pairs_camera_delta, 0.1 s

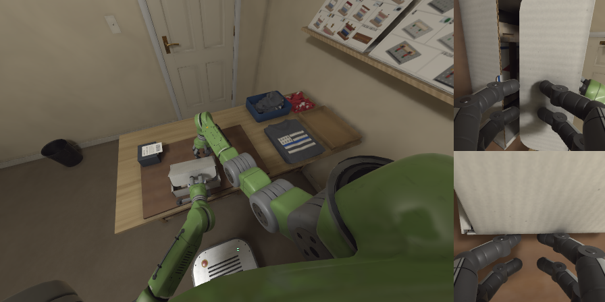R -145 21 888, -16 63 76, -93 16 -33, 17, tips 19 -16 147, 18 17 147, -18 17 147, -18 -17 146. L -140 146 728, -22 -32 92, -15 -92 -35, 22, tips 18 18 146, 18 -19 147, -18 -19 146, -18 18 147. Base. Camera 1590, 0 -59 -81

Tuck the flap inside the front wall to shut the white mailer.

R: position x=+0 y=+0 z=+0 grip=+1 thumb thumb_x=+0 thumb_y=+0 thumb_z=+0 index index_x=+0 index_y=+0 index_z=-1 middle middle_x=+0 middle_y=+0 middle_z=+0 ring ring_x=+0 ring_y=+1 ring_z=+0 | L: position x=+0 y=+8 z=+10 rotation rx=-2.5 ry=+0.4 rz=-0.3 grip=+1 thumb thumb_x=+0 thumb_y=+1 thumb_z=+0 index index_x=+0 index_y=+0 index_z=+0 middle middle_x=+0 middle_y=+0 middle_z=+0 ring ring_x=+0 ring_y=+1 ring_z=+0 | base forward=+0 left=+0 turn_left=+0.0
